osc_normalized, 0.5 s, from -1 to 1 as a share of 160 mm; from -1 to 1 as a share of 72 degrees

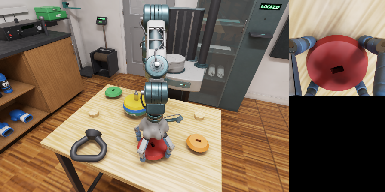R 601 61 27, 0 0 -100, 98 -22 0, 115, tips 0 -66 157, 67 0 158, 0 68 158, -68 0 158. Base. Camera 982 180 558, -76 -31 -58, -38 92 0

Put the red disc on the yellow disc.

[-0.231, -0.196, 0.351, -0.002, 0.001, 0.109, -0.25, 0.000, 0.000, 0.000, 0.000, 0.000, 0.000, 0.000, 0.000, 0.000, 0.000, 0.000, 0.000, 0.000, 0.000, 0.000]
